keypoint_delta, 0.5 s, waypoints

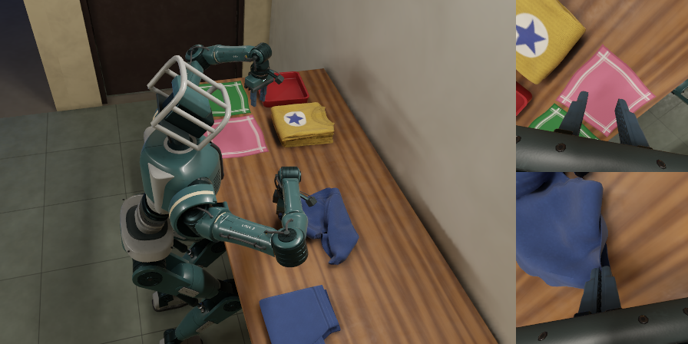R 157 1293 1080, 3 100 8, -25 8 -96, 2. L 57 1153 1533, 0 100 1, -71 0 -71, 38. Base. Camera 1384, 3 71 70, 100 -5 0

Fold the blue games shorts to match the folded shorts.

R516495429489500499498499507 L500500500
